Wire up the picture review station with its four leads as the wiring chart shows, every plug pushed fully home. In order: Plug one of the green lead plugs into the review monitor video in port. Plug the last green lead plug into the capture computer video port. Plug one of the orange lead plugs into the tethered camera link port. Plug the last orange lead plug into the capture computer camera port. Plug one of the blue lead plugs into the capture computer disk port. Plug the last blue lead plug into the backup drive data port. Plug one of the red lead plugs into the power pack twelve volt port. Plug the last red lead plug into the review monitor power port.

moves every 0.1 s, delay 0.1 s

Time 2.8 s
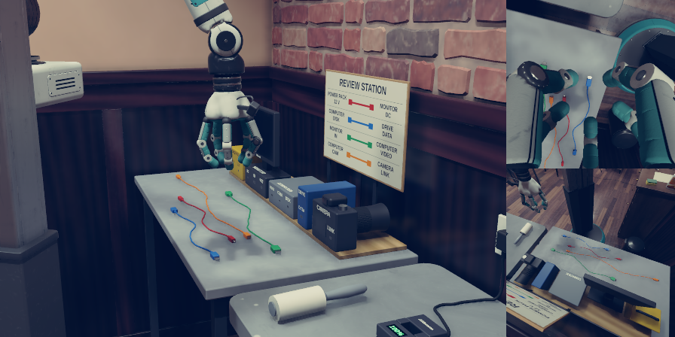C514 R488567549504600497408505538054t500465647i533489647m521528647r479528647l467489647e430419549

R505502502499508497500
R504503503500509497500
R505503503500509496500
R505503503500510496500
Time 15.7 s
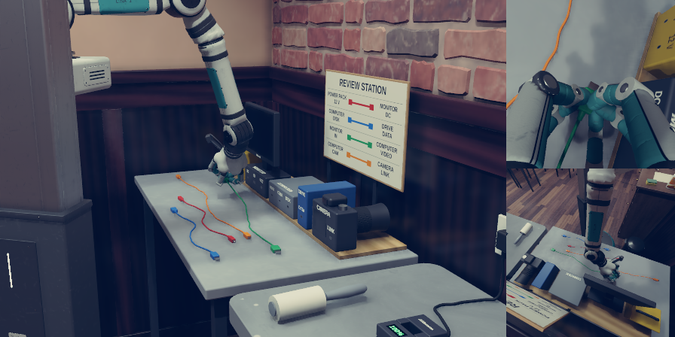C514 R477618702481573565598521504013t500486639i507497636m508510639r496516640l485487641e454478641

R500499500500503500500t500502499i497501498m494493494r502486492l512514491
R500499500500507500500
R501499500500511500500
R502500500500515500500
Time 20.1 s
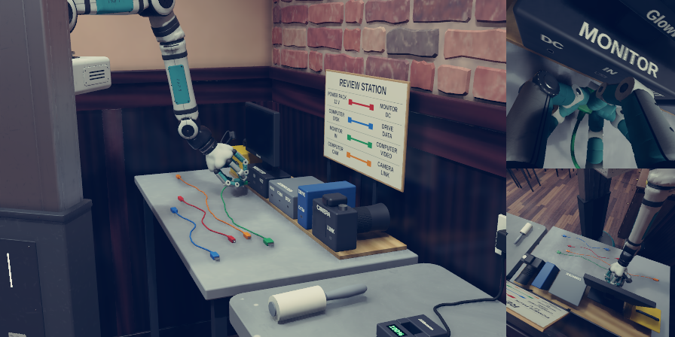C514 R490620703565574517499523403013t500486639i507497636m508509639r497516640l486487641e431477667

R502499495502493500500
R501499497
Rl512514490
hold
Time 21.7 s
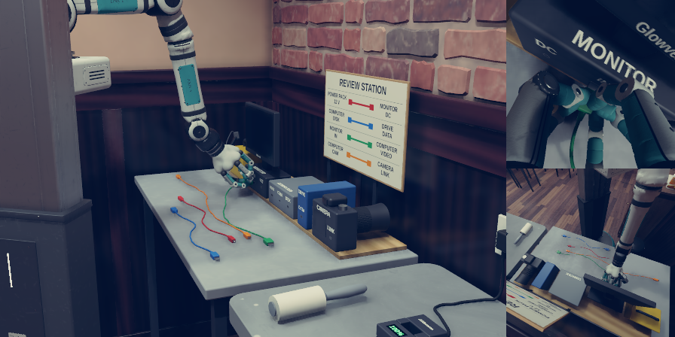C514 R494620703561574527509527404013t500486639i506497636m508510639r497516640l485487641e435477663

hold
Rm494493495
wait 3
R504499501
hold
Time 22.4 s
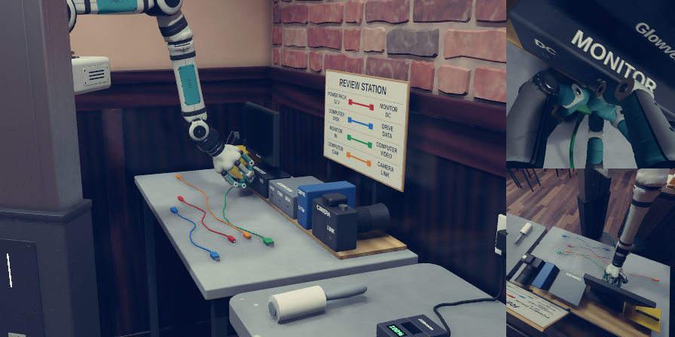C514 R494621703561575527509527404013t500486639i506497636m508510639r497516640l485487641e435477663

R502499501
hold
R501499501
R500498500
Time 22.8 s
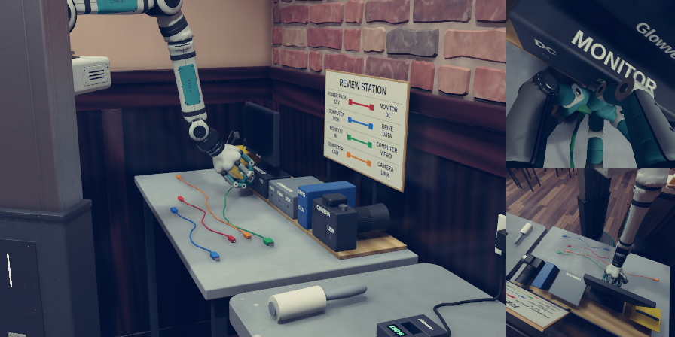C514 R494621703561574527509527404013t500486639i506497636m508510639r497516640l485487641e435477663

R501497500m494493494
R501498499
R501499498
hold
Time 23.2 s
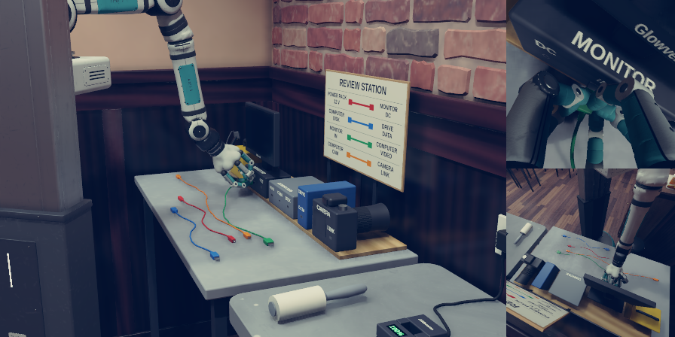C514 R494620703561574527509527404013t500486639i506497636m508509639r497516640l485487641e435477663

R502499499
R503499500
hold
R502500500
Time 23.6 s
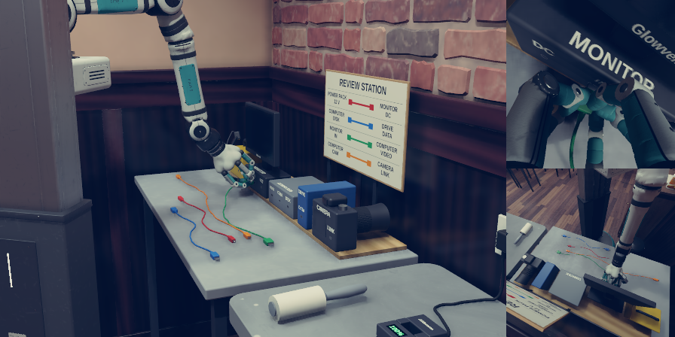C514 R495620703561574527509527404013t500486639i506497636m508510639r497516640l485487641e436477663

hold
R503499500
hold
R503499501
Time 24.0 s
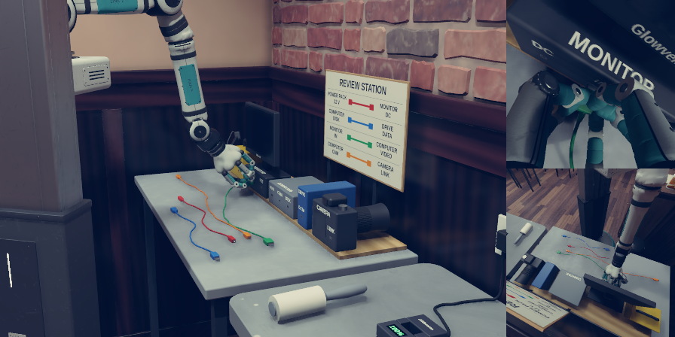C514 R495620703561574527509527404013t500486639i506497636m508510639r497516640l485487641e436477663

R504499501
hold
R504499501
R504499501501501499500
R505499501
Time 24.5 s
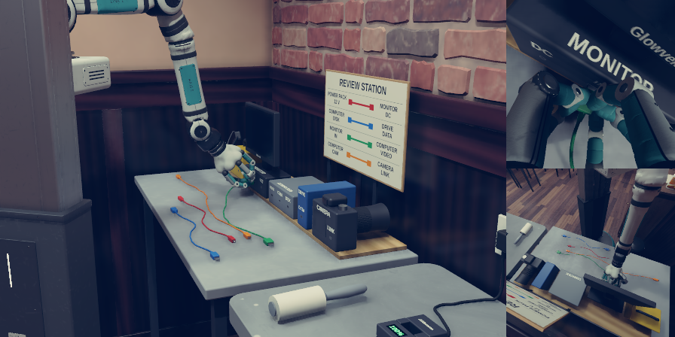C514 R495620703561574527509527404013t500486639i506497636m507510639r497516640l485487641e436477663

Rm495493495
R505498501
R505498501500501500500
Rr502485492
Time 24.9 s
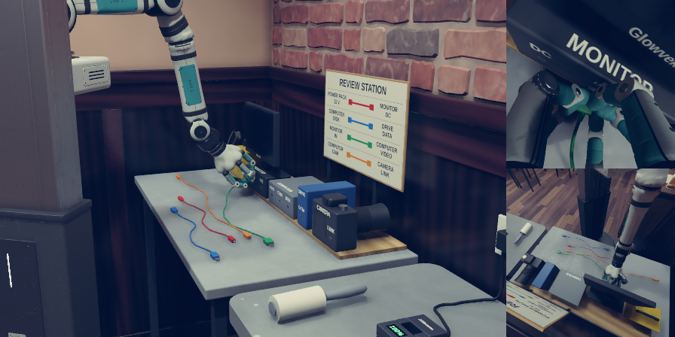C514 R496620703562574526508527404013t500486639i506497636m507510639r497516640l485487641e436477663

hold
hold
R504499501
hold
hold
R503499501
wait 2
R503499500
R502499500
R501499501
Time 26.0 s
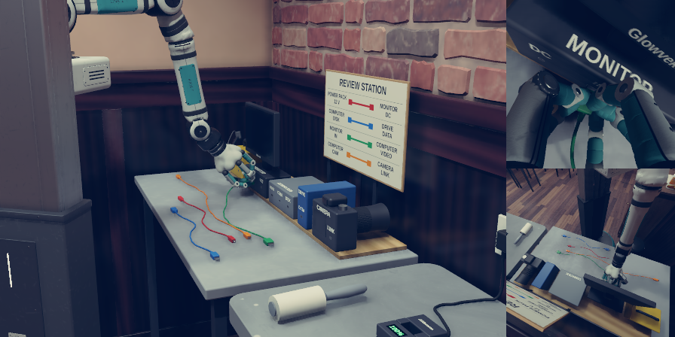C514 R496620703562574526508527404013t500486639i506497635m507510639r497516640l485487641e436477663

hold
R500498499
R501498500
R501498500
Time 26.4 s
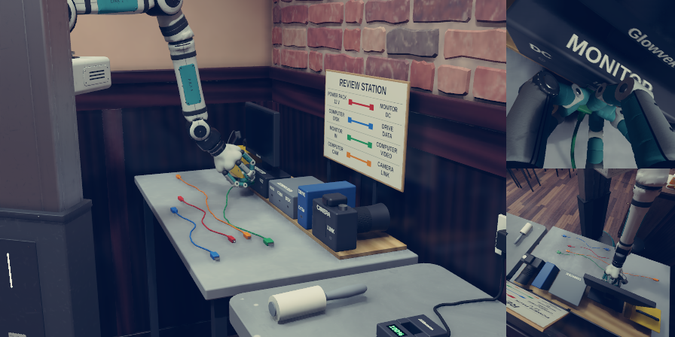C514 R496620703562574526507527404013t500486639i506497636m508509639r497516640l485487641e436477663

R500499498
R501499498m494493494
R502499499
R503499500
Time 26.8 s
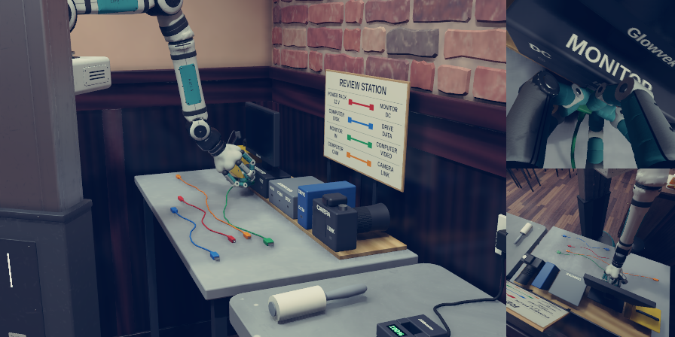C514 R496620703562574526508527404012t500486639i506497636m508509639r497516640l485487641e436477663

R503499499
hold
R501500499
R501501498
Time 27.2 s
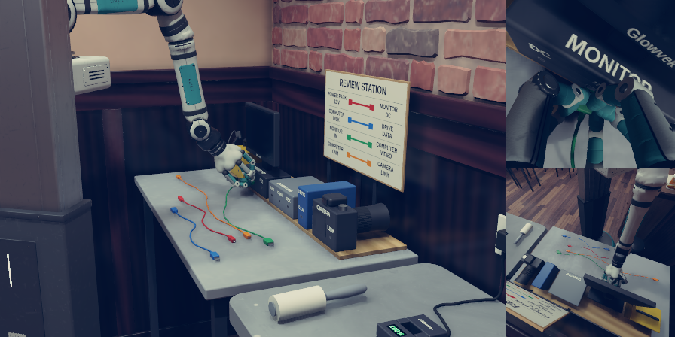C514 R496620703562574526508527404012t500486639i506497636m508509639r497516640l485487641e436477663

R501501498500500500500
R500501499
R500501500
hold
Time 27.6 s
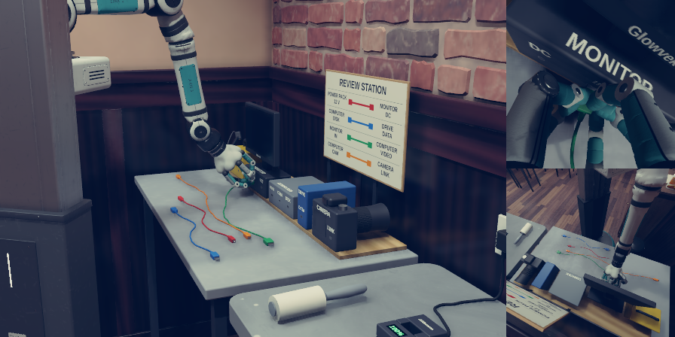C514 R496620703562574526508527404013t500486639i506497636m508509638r497516640l485487641e436477663

R502501500
hold
R502500501
Rl513513491
R503499501m494493495
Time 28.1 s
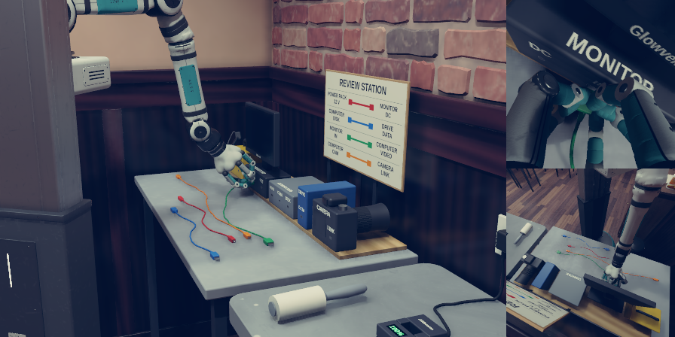C514 R496621703562574526508527404013t500486639i506497636m508509638r497516640l485487641e436477663

hold
hold
hold
R502499501
R500499502
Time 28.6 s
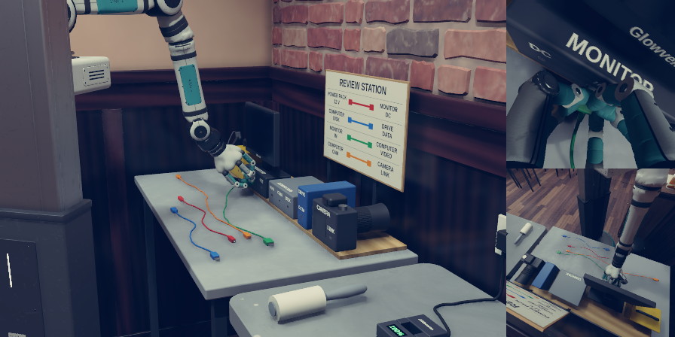C514 R496620703562574526508527404013t500486639i506497636m508509638r497516640l485487641e436477663

hold
hold
R500498501
hold
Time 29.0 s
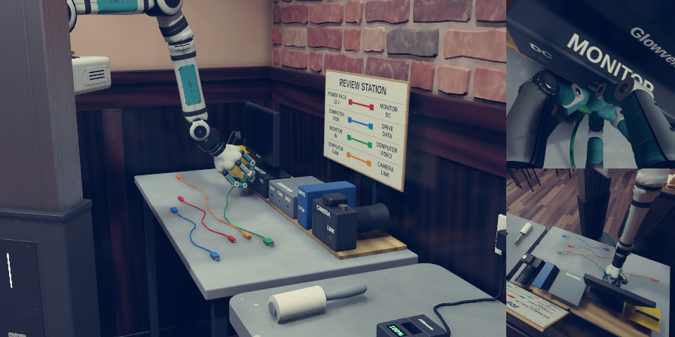C514 R495620703562574526507527404013t500486639i506497636m508510639r497516640l486487641e435477663

R502498501l512514491
hold
R503498501
hold
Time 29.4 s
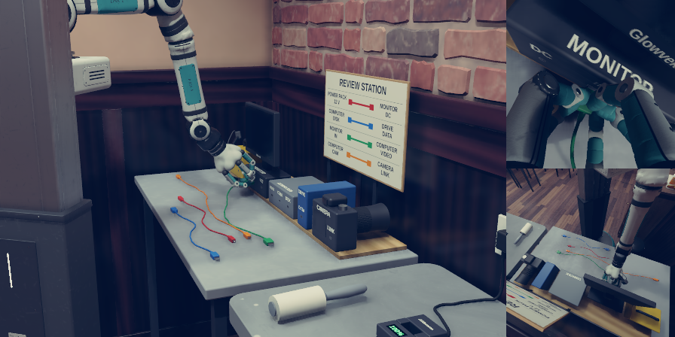C514 R496620703562574526507527404013t500486639i506497636m508510639r497516640l486487641e436477663

R501498502
R500497502
R501497501
R500497499t500502499m494492494
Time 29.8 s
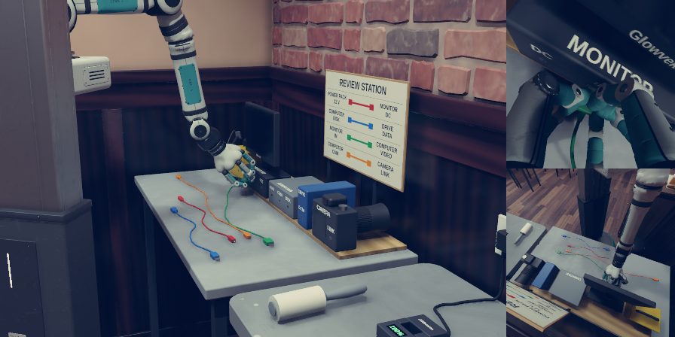C514 R495620703562575526507527404013t500486639i506497636m508510639r497516640l486487641e435477663

R499499499500500500500
hold
Rm494493494
R500499500
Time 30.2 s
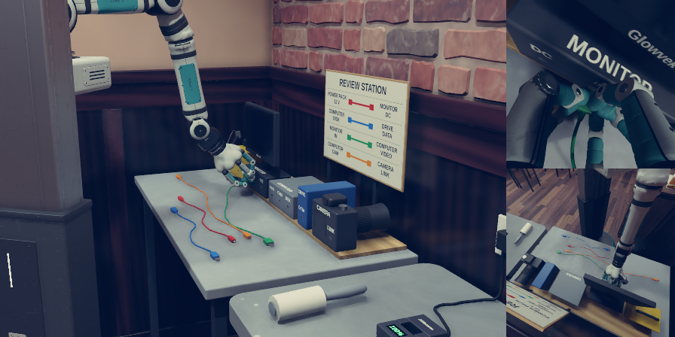C514 R495620703561575526507527404012t500486639i506497636m508509639r497516640l486487641e435476663

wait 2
R499499499502500496500
R499499499504500490500
R498500499505500487500
R498499499505500487500
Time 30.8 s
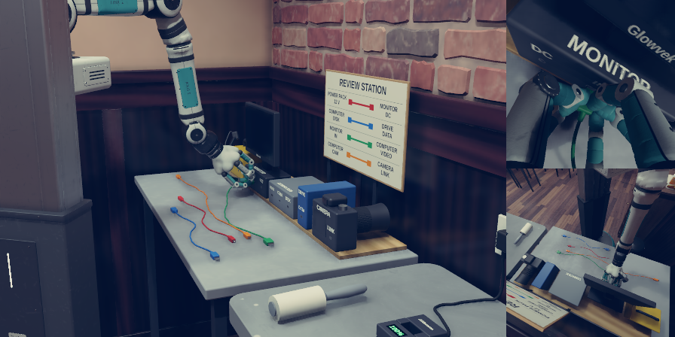C514 R495620703570566529511530405012t500487639i506497636m507509639r497516640l486487641e434480665

R499499499503500490500
hold
hold
R500499499
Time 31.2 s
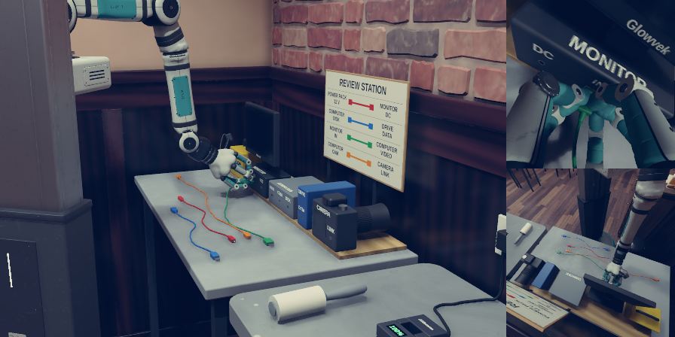C514 R495620703575559530513532406012t500487639i506497635m507509639r497516640l486487641e433484666

Rt500497502i504499503m499499499r498491497l505511496
R499499499501500497500t500491504i512497507m503506503r493498501l497508500
R499499499503500492500t500486506i519495509m508512506r488505505l489505504
R499500499503500491500t500492503i512497505m505508504r492500502l495506501
R501500500t500505498i495502497m496495497r502489495l509508495
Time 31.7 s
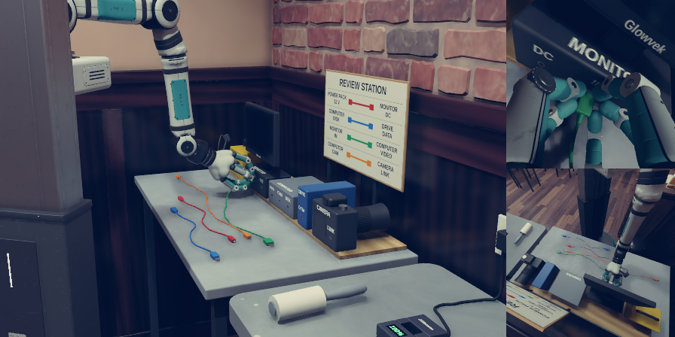C514 R495619703579552532516533407029t500476644i519494643m512516643r491521644l478489644e433486667

R503500500501500499500t500516492i480507488m488483488r510480487l521511487
R504500500i482506489
R505500500t500507496i490503494m494492494r504483491l515511490
R506499501t500503500i495503499m497496499r502484494l513512493
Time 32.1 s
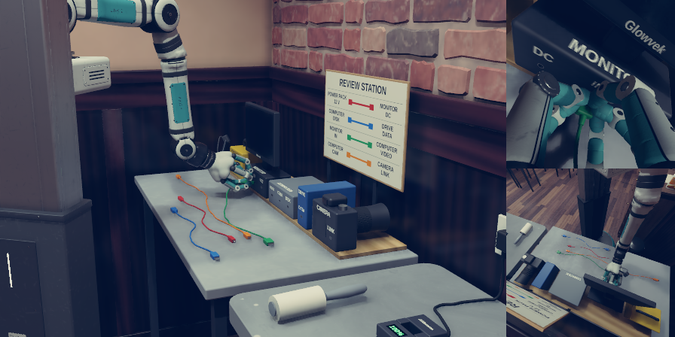C514 R496620704580550533517533407010t500487639i508496637m505507636r497517640l485488641e432488667

R506499501t500497503i503501503m501502504r498491499l505510498
Rt500491505i511498506m505509507r492498503l497507502
Rt500489505i514497506m507511507r490500503l493505503
Rt500495502i507499503m503505503r494496500l498506500
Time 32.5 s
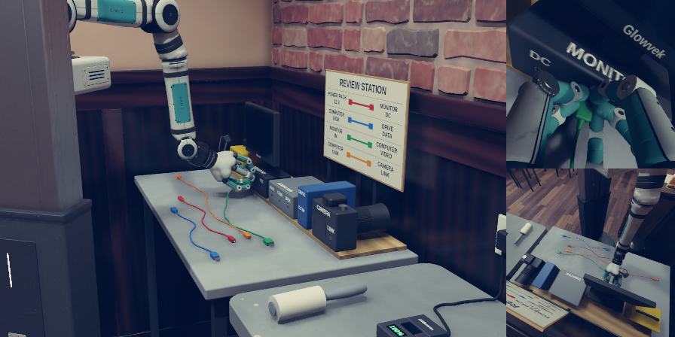C514 R497619704580550533517534407022t500481643i513495641m509514643r493519643l482488643e433489667

Rt500506498i495503497m495492495r503486494l511510494
R500499499t500514493i485506490m488482486r510478486l521513486
Rt500512493m490485488
Rt500506496i491504494m494492493r506481488
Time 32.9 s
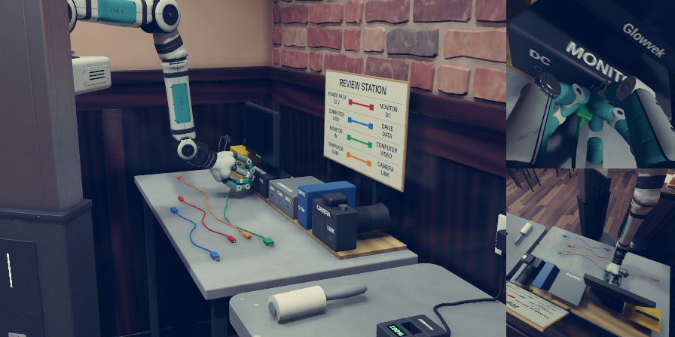C514 R497619704580550533517534407010t500488640i508496637m505507638r496517642l485488643e433489667

R500499499l516514488
Rt500503498i494503496m496494495r507485489l515510489
R501499499t500494502i504500502m503503501r500494496l505506495
Rt500482506i520495508m511516507r490507503l489500502
Rt500477507i527493509m515522509r485514505l481497505
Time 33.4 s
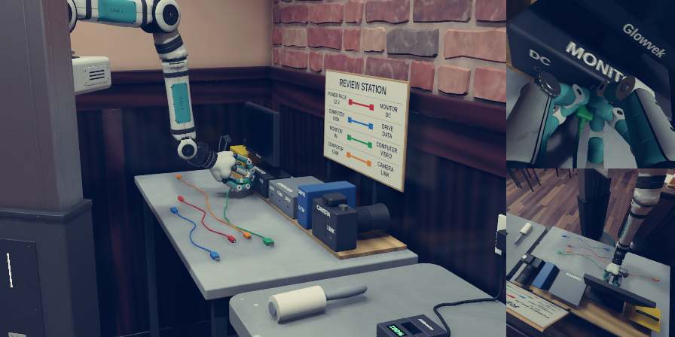C514 R497619704580550532517534407019t500481642i513495640m508511640r495519642l484487642e433489666

Ri524493507r485515505l480497505
Rt500486503i523493506m507510503r487508503l485502503
R504498502t500490502i523493506m504504501r494501501l494503501
Rt500492502i524493507l499503500
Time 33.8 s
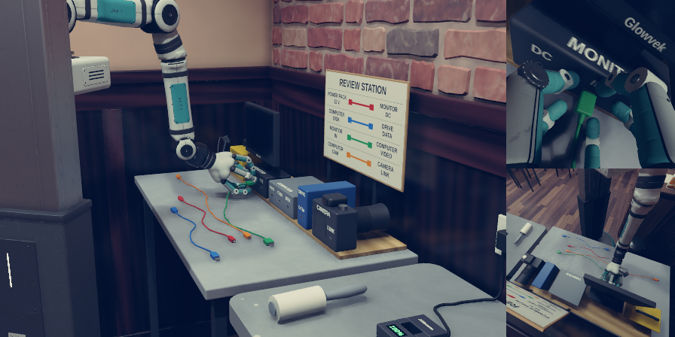C514 R496620703580550532517533407055t500465646i522492642m520528647r479531647l465487647e433489667

Ri526493507
Ri528492507
R505496502i530491507
R504496502i532491507
R504496501t500499500i533490507
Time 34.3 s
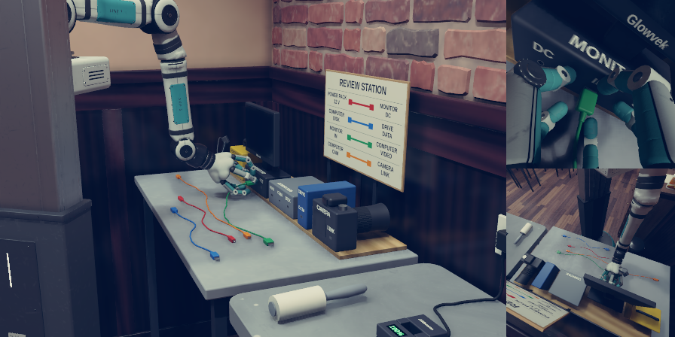C514 R495620703580550532517533407059t500460647i525491642m521529647r478530647l465489647e432489667

R504496501t500503500i534490507
R503496501t500504499i534490506
R502495501t500504499i535490506
R502493500i534490505
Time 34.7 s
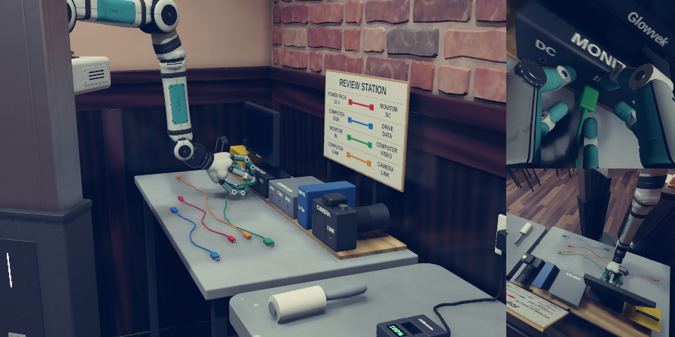C514 R494620703580550532517533407058t500461647i530490645m521529647r479530647l465489647e432489667

R500492500i532491504
R497491499i530491503
R492490497i516495501
R488491495i483505498
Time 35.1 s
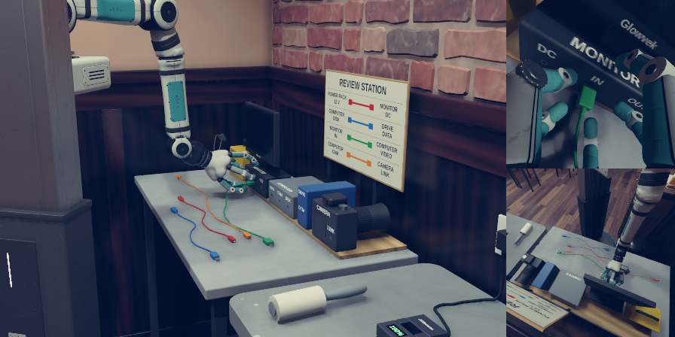C514 R493617702580550532516534407057t500463647i561481650m521529647r479530647l465489647e431485668

R492494496i475507497
Ri479506497
hold
hold
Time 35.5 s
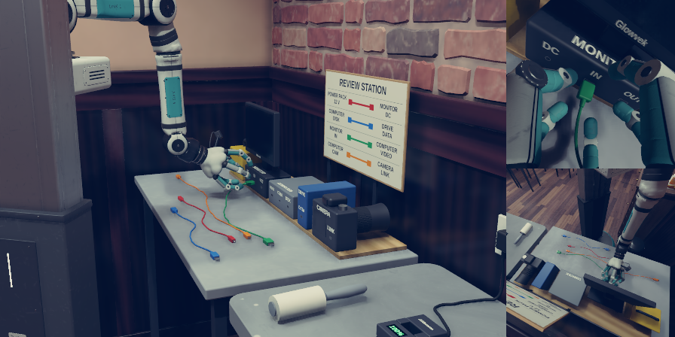C514 R490615701580550532517534407057t500463647i538488647m521529647r479530647l465489647e430483668

R499501500497500503500t500503500i497501500m498498500r502497500l503501500
R499504501495499507500t500506500i494502500m496495500r504494500l507502500
R500505501493499510500t500509500i492503500m494492500r506492500l509503500
R500506501492499511500t500510500i490503500m494491500l511503500
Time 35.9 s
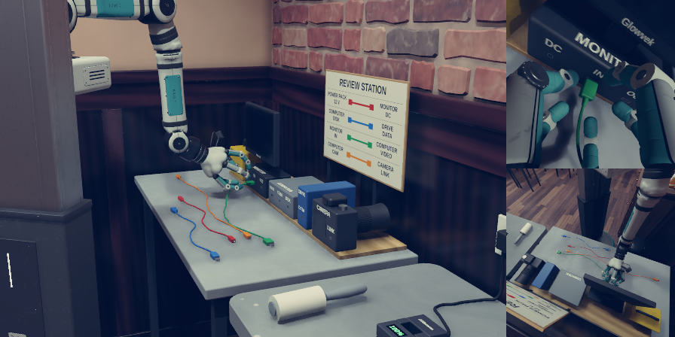C514 R489617701576557530515530406049t500468647i532490647m519526647r481526647l469490647e431480668

R500505501493499510500t500505500i494502500m497495500r504495500l506502500
R499504500495500507500t500504500i494502499m497497499r503496499l505501499
R499501500497500504500t500507497i488504495m493491495r507490495l511504495
Rt500501500i498501500m499499500r501498500l502501500
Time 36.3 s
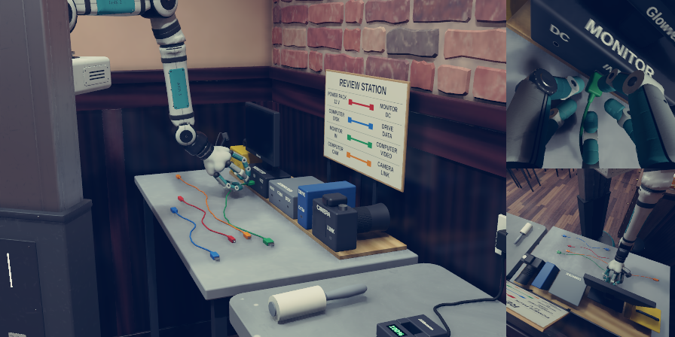C514 R489620702568569525512522403032t500476647i523493647m514519646r486520646l477492647e431478667

Rt500503499i495501498m497496498r503496498l505502498
Rt500498502i503499502m502503502r498503502l496499502
Rt500499501l497499501
Rt500500501i501500502m501501502r499501502l499499502
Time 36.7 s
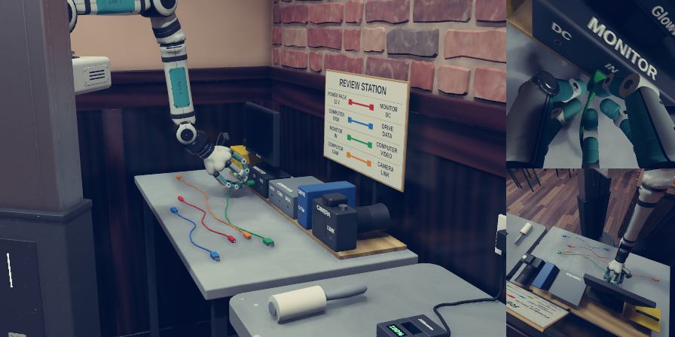C514 R489620702568569524512522403028t500478647i520493646m512517646r487518646l480494646e431478667

R501499500t500504500i496501501m498497501r502497501l504501501
R503499500t500505500i495502500r503496500
R503500500t500505500i494502500m497495500r504495500l506502500
Rt500505500i494502500m497495500r504495500l506502500
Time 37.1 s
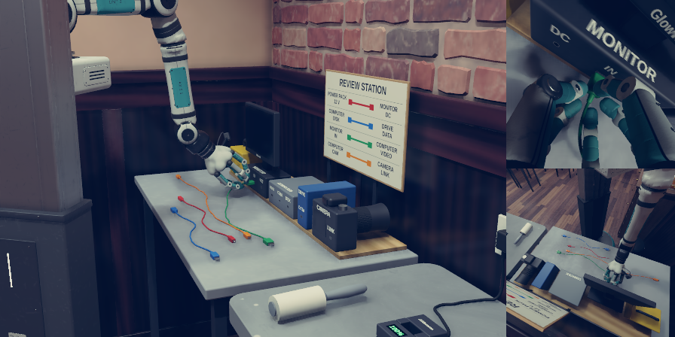C514 R490620702568569524512522403020t500482647i516495647m510514647r489515647l484495647e432478667

R501501499t500505500m497496500r503495500
R501501500t500504498i494502497m496495497r504495497l506502497
R502501500t500506498i492502496m495493496r505493496l508503496
Rt500506497i493502496m494492495r505493495l509503495
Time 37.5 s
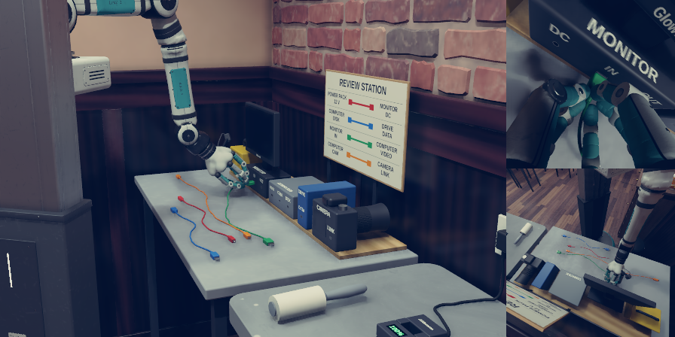C514 R490621702568569524512522403012t500486646i511497646m508512647r492511647l487495647e432479667

Rt500505498i494502497r505493496
Rm495492496l508503496
R502500501
hold
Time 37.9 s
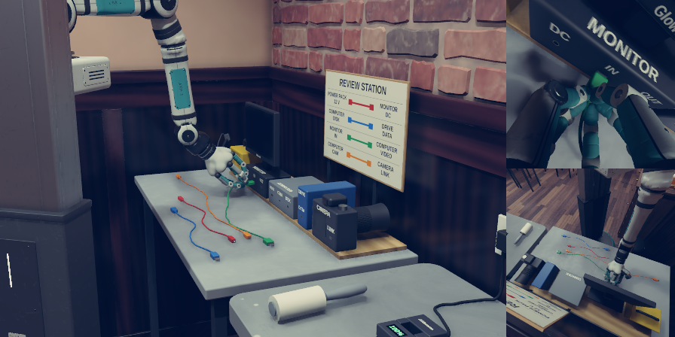C514 R490621702568569524512522403010t500488646i509498645m507511647r493510647l488495647e432479667

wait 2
R504500501m496493496r504494496
R505500502i496501498l507503496
R507499502501499500500
R508499502m497494496
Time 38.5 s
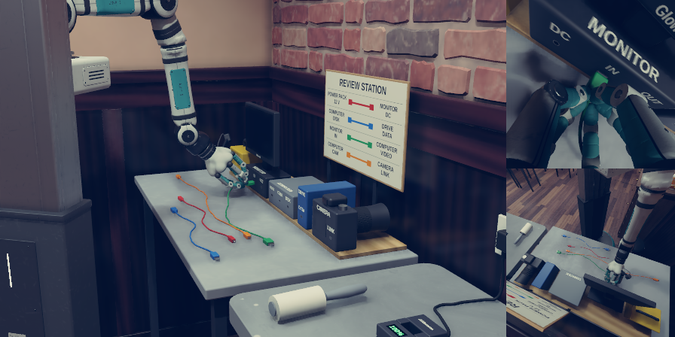C514 R490621702568569524513522403010t500488646i509498645m507511647r493510647l488495647e432479667

R509499503
R510500504
R511500504i495501497m497492496l508503495
R501499499t500504498r505493495
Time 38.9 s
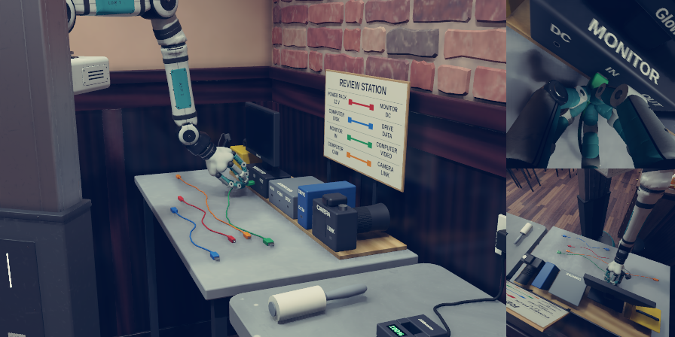C514 R491621703567570525513522403010t500489645i508498645m506512646r492510647l488496647e432479666

Rl509503495
Rm496492496
hold
hold
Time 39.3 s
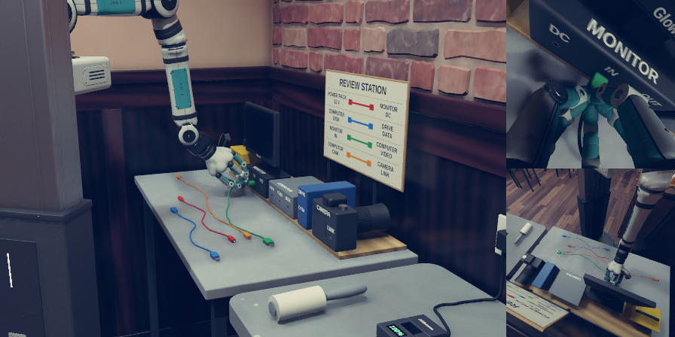C514 R490621702568569525513523403009t500488646i509498645m507512646r493510646l489495647e432479666

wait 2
R503500500
R505500501
R506500501
R506500502
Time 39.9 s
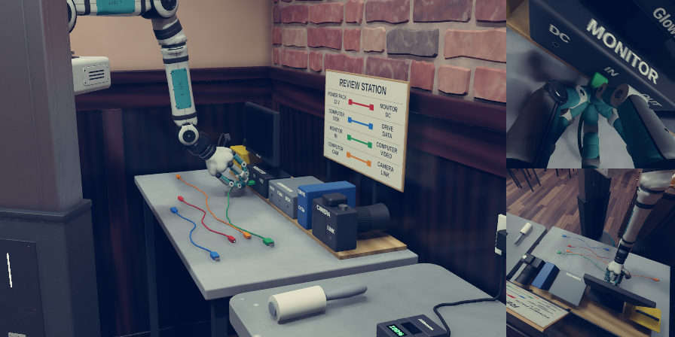C514 R491621702568569525513522403009t500488646i509498645m507512646r493510646l489496647e432479666

hold
hold
R505500501t500502498i497500498m497493496r503495496l506503496
R504500501t500492501i508496501m504502499r497504499l495499499
Rt500480501i521492502m512513500r489515500l482495500
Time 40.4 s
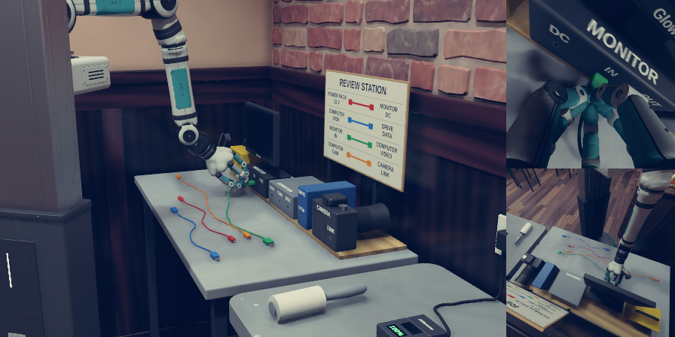C514 R491621702568569525513522403010t500488645i509498644m507512646r493511646l488496646e432479666

R503500500t500476502i525491502m515518501r486518501l478493501
R500500499t500481501m514517501r488516501l481494501
R497499498t500492500m507509500r494508500l490497500
R496498498m502503500r498503500l496499500
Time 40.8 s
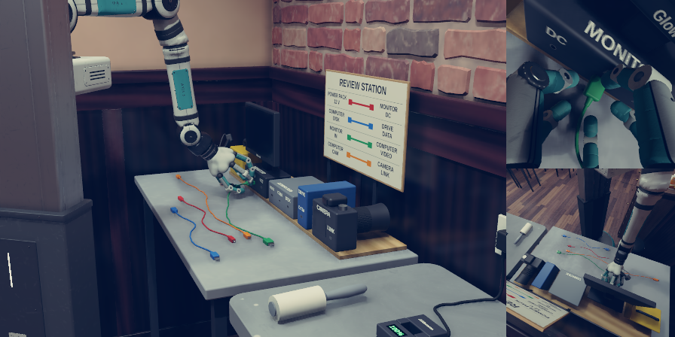C514 R491621703568569525513523403056t500464646i533489646m522529646r479529646l466489647e433479666

R496499498
R496498498
R495497497
R494496497
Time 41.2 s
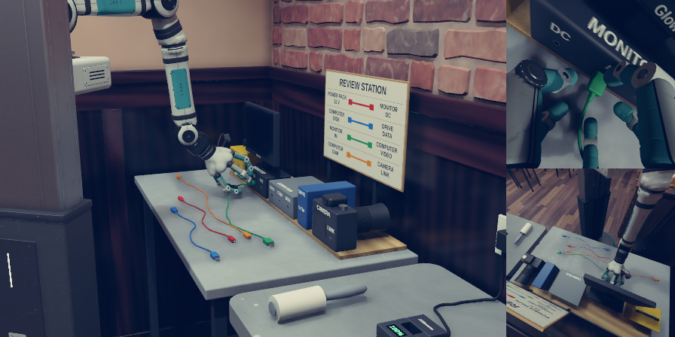C514 R489621702568569525513522403057t500463646i535489646m522530646r479529646l466489647e432478667

R492495496
R488492495
R486490495
R491492497
